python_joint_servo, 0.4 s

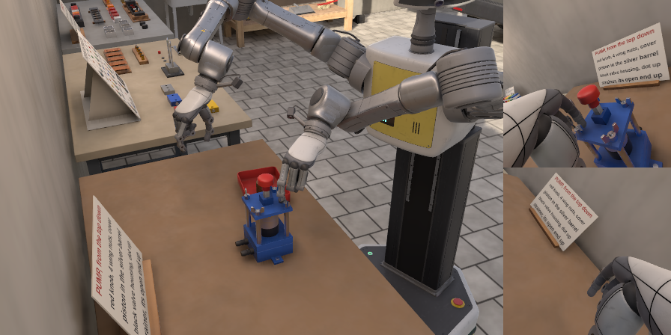R joints 118 77 -116 99 -89 48 -134, 649 -291 171, 0 0 -100, 100 0 0, 42, tips 12 11 130, 16 90 131, 7 47 80, -11 44 71. L joints 112 42 -104 128 55 -87 140, 614 24 141, 27 -3 -96, -89 -39 -24, 43, tips 12 -11 130, 16 -93 132, 7 -47 80, -11 -43 71. Torso joints 615. Camera 1304 718 785, -55 -66 -51, -75 66 -5
right.servo_j([2.066, 1.351, -2.023, 1.724, -1.545, 0.841, -2.341])
right.gripper.move(0.042)
right.move_thumb(0.012, 0.011, 0.130)
right.move_index(0.016, 0.090, 0.131)
right.move_middle(0.007, 0.047, 0.080)
right.move_ring(-0.011, 0.044, 0.071)
left.servo_j([1.957, 0.736, -1.819, 2.231, 0.960, -1.517, 2.444])
left.gripper.move(0.043)
left.move_thumb(0.012, -0.011, 0.130)
left.move_index(0.016, -0.093, 0.132)
left.move_middle(0.007, -0.047, 0.080)
left.move_ring(-0.011, -0.043, 0.071)
torso.move(0.615)

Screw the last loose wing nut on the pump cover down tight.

right.servo_j([2.066, 1.350, -2.022, 1.724, -1.546, 0.841, -2.340])
left.servo_j([1.957, 0.750, -1.816, 2.274, 0.960, -1.537, 2.466])
left.gripper.move(0.040)
left.move_thumb(0.013, -0.011, 0.130)
left.move_index(0.017, -0.086, 0.131)
left.move_ring(-0.011, -0.044, 0.071)
